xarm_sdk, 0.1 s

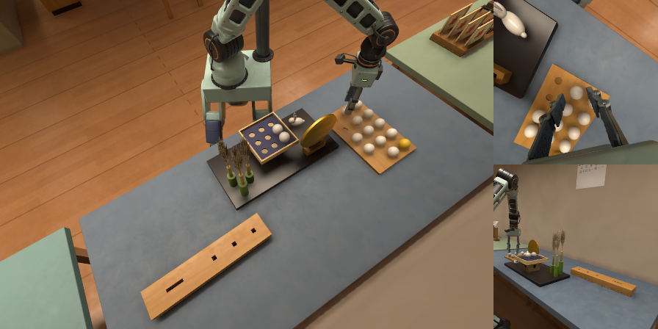R 168 452 73, 0 -1 -100, -98 19 0, 52. Base. Camera 792 139 772, -47 -8 -88, -2 100 -8
arm.set_servo_cartesian([168.1, 452.0, 73.0, 180.0, -0.3, -100.8])
arm.set_gripper_position(318)
base.move(0.0, 0.0, 0.0)

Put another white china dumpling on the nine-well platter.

arm.set_servo_cartesian([168.1, 452.0, 66.0, 180.0, -0.3, -100.8])
base.move(-0.1, 0.2, 0.0)
